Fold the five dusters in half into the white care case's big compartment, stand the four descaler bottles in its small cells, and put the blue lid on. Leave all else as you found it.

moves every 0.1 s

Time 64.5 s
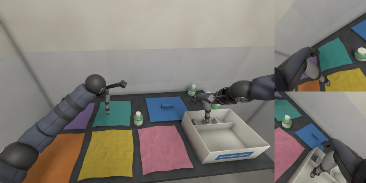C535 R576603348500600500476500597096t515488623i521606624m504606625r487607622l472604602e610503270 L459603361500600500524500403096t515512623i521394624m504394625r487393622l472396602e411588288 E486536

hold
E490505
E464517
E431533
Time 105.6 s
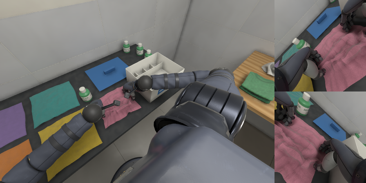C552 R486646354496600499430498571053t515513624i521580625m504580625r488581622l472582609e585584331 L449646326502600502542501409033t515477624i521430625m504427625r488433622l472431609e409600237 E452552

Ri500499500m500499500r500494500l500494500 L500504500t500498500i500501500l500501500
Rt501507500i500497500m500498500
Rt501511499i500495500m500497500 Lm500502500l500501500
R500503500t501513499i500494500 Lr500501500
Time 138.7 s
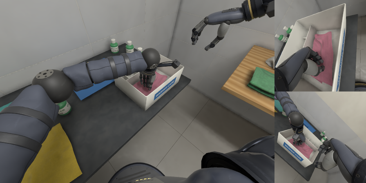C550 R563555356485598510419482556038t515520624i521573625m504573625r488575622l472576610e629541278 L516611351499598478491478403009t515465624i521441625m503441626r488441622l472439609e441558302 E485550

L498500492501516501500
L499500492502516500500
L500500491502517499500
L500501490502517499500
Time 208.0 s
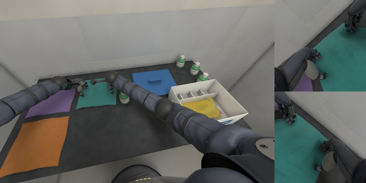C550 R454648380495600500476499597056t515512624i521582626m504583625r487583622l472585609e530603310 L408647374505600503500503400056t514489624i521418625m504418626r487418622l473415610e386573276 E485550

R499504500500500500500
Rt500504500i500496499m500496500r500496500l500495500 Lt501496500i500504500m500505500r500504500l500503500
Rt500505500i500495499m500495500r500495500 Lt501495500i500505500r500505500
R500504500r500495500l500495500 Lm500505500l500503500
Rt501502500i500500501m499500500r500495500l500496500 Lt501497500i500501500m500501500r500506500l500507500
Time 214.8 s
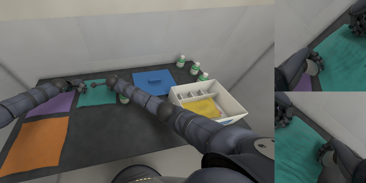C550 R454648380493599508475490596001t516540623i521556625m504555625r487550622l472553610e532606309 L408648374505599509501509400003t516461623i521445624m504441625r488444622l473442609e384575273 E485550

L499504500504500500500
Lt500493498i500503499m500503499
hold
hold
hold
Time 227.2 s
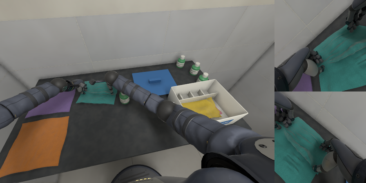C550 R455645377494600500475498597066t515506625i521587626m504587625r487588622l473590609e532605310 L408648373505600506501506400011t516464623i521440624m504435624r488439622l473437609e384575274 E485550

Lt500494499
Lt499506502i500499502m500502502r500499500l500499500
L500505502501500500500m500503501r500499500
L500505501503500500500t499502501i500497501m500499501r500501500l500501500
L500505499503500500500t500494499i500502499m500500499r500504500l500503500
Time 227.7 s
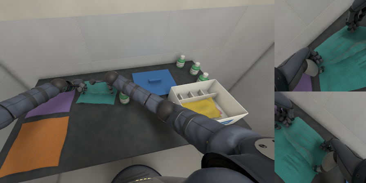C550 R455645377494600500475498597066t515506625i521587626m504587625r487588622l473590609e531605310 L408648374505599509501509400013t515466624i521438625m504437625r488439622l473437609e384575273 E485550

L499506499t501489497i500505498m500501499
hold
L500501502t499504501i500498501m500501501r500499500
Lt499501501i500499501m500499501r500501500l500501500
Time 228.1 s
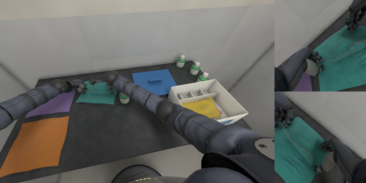C550 R455645377494600500475498597066t515506625i521587626m504587625r487588622l473590609e532605310 L408648373505599509501509400006t516461622i521442624m504438625r488442622l473439609e384575273 E485550

Lt500498500i500501500m500501500
Lt500492498i500505499m500502499r500502500l500502500
Lt500491498m500503499
Li500504499r500501500
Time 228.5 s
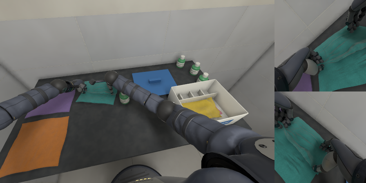C550 R455645377494600500475499597066t515506625i521587626m504587625r487588622l473590609e532605309 L408648373505599509501509400004t516460623i521442625m504439625r488443622l473441609e384575272 E485550

L500501500r500502500l499502500
Lt500496499
Lt500498500i500502500
Lt499501500i500501500m500501500r500501500l500501500
L500503500501500500500t499502500
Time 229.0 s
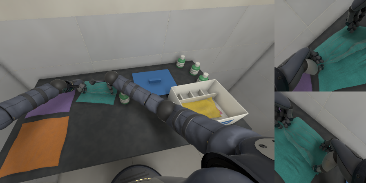C550 R455645377494600500475499597066t515506625i521587626m504587625r487588622l473590609e532605309 L408647373505599510501510400004t516460623i521442625m504439625r488445622l472443609e384575272 E485550

L500504500t500498499i499503499m500502500r500501500
L500503500501500500500t500493497i499505498m500503499l500501500
Lt501491497i499506498
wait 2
L499501500
L499500500
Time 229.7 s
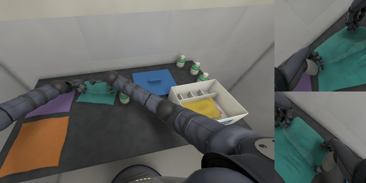C550 R455645377494600500475499597066t515506625i521587626m504587625r487588622l473590609e532605310 L408648373505599511501511401003t515460623i521443625m504441625r488446622l472444609e383576272 E485550

L500498500
L500496500
L500494500
L500492501
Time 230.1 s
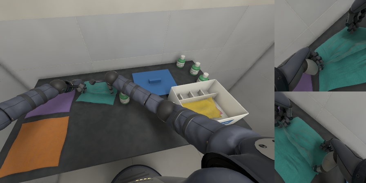C550 R455645377494600500475499597066t515506625i521587626m504587625r487588622l473590609e532604309 L408647373505599511501511401001t515459623i520444625m504441624r488446622l472444609e383575271 E485550

L500491500
L500492500
hold
L500498500
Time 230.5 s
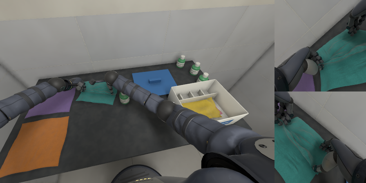C550 R455645377494600500475499597066t515506625i521587626m504587625r487588622l473590609e532605309 L408643373505599511501511401001t515459623i520444625m504441624r488446622l472444609e382574271 E485550

hold
hold
R500502500
R500504500
R500504500
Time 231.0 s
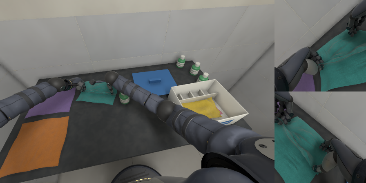C550 R455646377494600500475499597066t515506625i521587626m504587625r487588622l473590609e532605309 L408643373505599511501511401001t515459623i520444625m504441624r488446622l472444609e382574271 E485550

hold
hold
hold
R500502499
R500507499
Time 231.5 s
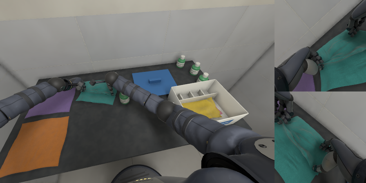C550 R455646377494600500475499597066t515506625i521587626m504587625r487588622l473590609e532605309 L408643373505599511501511401001t515459623i520444625m504441624r488446622l472444609e382574271 E485550

R500509500499500500500
R500507500
hold
hold
R501506500t501501500
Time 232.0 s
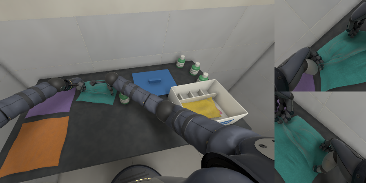C550 R454647377494600499475500597067t514505624i521587626m504587625r487588622l473590609e531605309 L408643373505599511501511401001t515459623i520444625m504441624r488446622l472444609e382574271 E485550

hold
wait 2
R501506499501500500500t502502500
Rt501506500i500497499m500495500r500495500l500496500
hold
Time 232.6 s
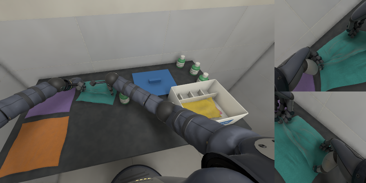C550 R454647377494600500475499597066t514506624i521586626m504587625r487587622l473588609e531605309 L408643373505599511501511401001t515459623i520444625m504441624r488446622l472444609e382574271 E485550

R501505500i500496500l500496500
Rt501506500i500499500m500499500r500495500l500496500
Rt501511500i500496500m500499500l500496500
Rt501515500i500495500m500498500
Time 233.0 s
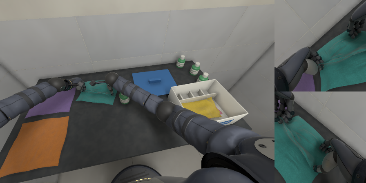C550 R454647377494600499475499597060t514508624i521582625m504584625r487580622l473582609e531605309 L408643373505599511501511401001t515459623i520444625m504441624r488446622l472444609e382574271 E485550

Rt501515500i500495500m500497500r500498500l500498500
Rt501515499i500496500m500496500r500498500l500498500
Rt500511499i500497500m500496500r500496500l500497500
Rt499506500m500496500r500495500l500496500
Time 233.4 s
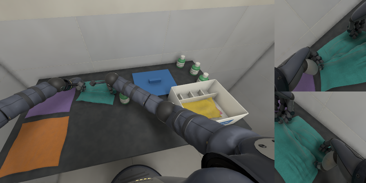C550 R454648377494600500475499597042t516521624i521577625m504580625r487577622l473579609e531605309 L408643373505599511501511401001t515459623i520444625m504441624r488446622l472444609e382574271 E485550

Ri500498500m500496500r500495500l500495500
Rt499500500m500496500r500496500l500496500
R503505500501501500500t499499500r500497500l500496500
R503506500503501500500r500497500
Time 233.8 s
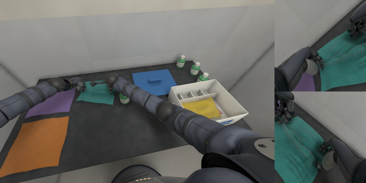C550 R454648377493600501476497597040t516521624i521575625m504577625r487572622l473574609e531605309 L408643373505599511501511401001t515459623i520444625m504441624r488446622l472444609e382574271 E485550

R502506499503500500500t499503500i500497500m500496500
R502506499502500500500t499508499i500495500m500496500
Rt499509499i500494500m500496500l500499500
R500501501500500500500t499499500i500499500r500503500l500502500
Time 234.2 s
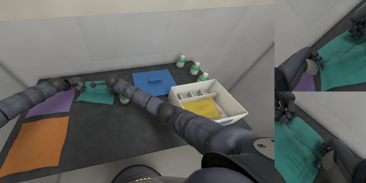C550 R454647377493600503476495597033t516524624i521570625m504573625r487570622l473572609e532607308 L408643374505599511501511401001t515459623i520444625m504441624r488446622l472444609e382574272 E485550

Rt499501500i500499500m500499500r500497500l500497500
Rt500506500i500497500m500499500l500496500
Rt500511499i500495499m500498500
Rt500511498i500495499r500498500
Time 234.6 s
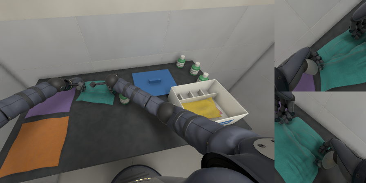C550 R454647377493600503475495597025t516529624i521567625m504571625r487567622l473569609e532606308 L408643373505599511501511401001t515459623i520444625m504441624r488446622l472444609e382574271 E485550

Rt499495500i500504500m500501500r500503500l500505500
Rt499489501i500506501r500506500l500506500
hold
Rt500490502
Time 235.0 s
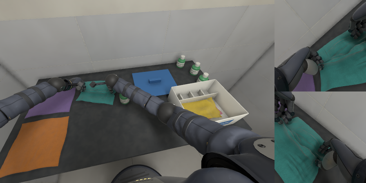C550 R454647377493600504475495597032t515525623i521572625m504572625r487573622l472574609e532606308 L408643373505599511501511401001t515459623i520444625m504441624r488446622l472444609e382574271 E485550

R500503499499500500500t500491501
R500505500t500496501r500496500l500497500
Rt500503500i500497500m500499500r500494500l500494500
R500505499t500500501i500498500m500498500r500498500l500499500
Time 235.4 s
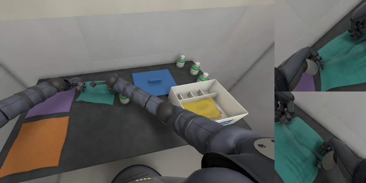C550 R454648377493600503475496597032t515524624i521571625m504572625r487569622l472571609e532606308 L408643373505599511501511401001t515459623i520444625m504441624r488446622l472444609e382574271 E485550

Rt500502500m500499500r500497500l500497500
Rt500501501i500496500m500497501
Rt500502500m500496500
Rt501500500i500499500m500498500r500498500l500498500
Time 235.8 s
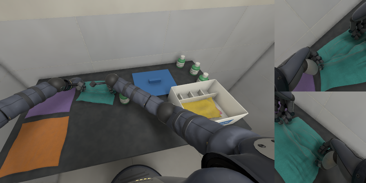C550 R454647377493600502475496597027t514525624i521567625m504568625r487567622l472569609e532606308 L408643373505599511501511401001t515459623i520444625m504441624r488446622l472444609e382574271 E485550

Rt501504499i500498499r500496500l500496500
R501504500t501502500i500499500m500498500r500500499l501500500
Rt501503500i500497500m500499500r500496500l500496500
R500504501t501507499i500496499m500498499
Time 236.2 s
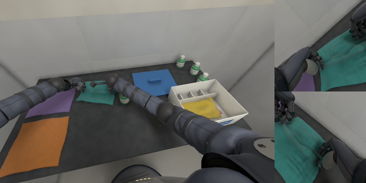C550 R454647377493600502475496597025t515526624i521565625m504567625r487564622l472566609e532606308 L408643373505599511501511401001t515459623i520444625m504441624r488446622l472444609e382574271 E485550

Rt501511498i500494499m500497499l500496500
Rr500498500
hold
Ri500498499m500498500r500498500l500498500
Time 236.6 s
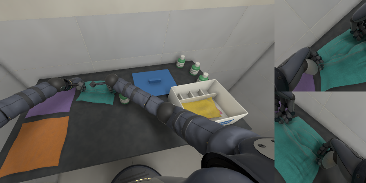C550 R454648377493600502475496597015t515532623i521560624m504564624r487561622l473563609e532606308 L408643373505599511501511401001t515459623i520444625m504441624r488446622l472444609e382574271 E485550

Rt501503499i500499500r500498500l500498500
Rt500501500i500501500r500498500l500498500
Rt500499501i500502501m500501501
Rt500498501i500502501r500499500l500499500
R501504501499500499500
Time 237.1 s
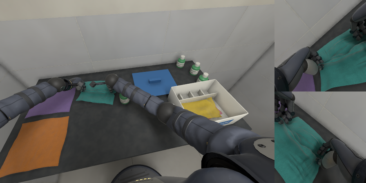C550 R454648377493600503475496597015t515532623i521561625m504564625r487559622l472561609e532606308 L408643373505599511501511401001t515459623i520444625m504441624r488446622l472444609e382574271 E485550

R501505501t500501500i500499500m500499500r500499500l500499500
Rt500505499i500496499m500498500r500499500l500499500
Rt501508498i500495499m500497500
Rt501509498r500499500l500499500
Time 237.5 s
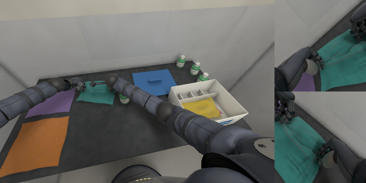C550 R454648377493600502475496597009t516536622i521557624m504562625r487558622l472560609e531606308 L408643373505599511501511401001t515459623i520444625m504441624r488446622l472444609e382574271 E485550

hold
R501505499499500500500t500504499i500498499r500498500l500498500
Rm500497500
Ri500498500
hold
Rt500502500r500499500
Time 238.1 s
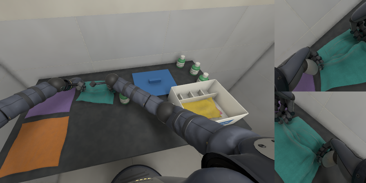C550 R454648377493600502475496597003t516540622i521555624m504561624r487556622l472558609e531606308 L408643373505599511501511401001t515459623i520444625m504441624r488446622l472444609e382574271 E485550

R501505498500501500500t500504499i500498499l500499500
R502505498504501501500t500503499r500499500
R502505497507501502500t500504499i500497499m500496499r500499500
Rt500504499l500499500
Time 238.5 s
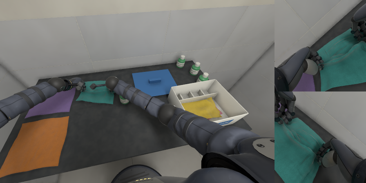C550 R454648377491599509476489596003t516541622i521556624m504561625r487555622l472557609e533608307 L408643373505599511501511401001t515459623i520444625m504441624r488446622l472444609e382574271 E485550

hold
R501504500500500500500t500504499i499496499r500499500
Ri499495499m500498500
Rl500499500
Rt501504499r500499500
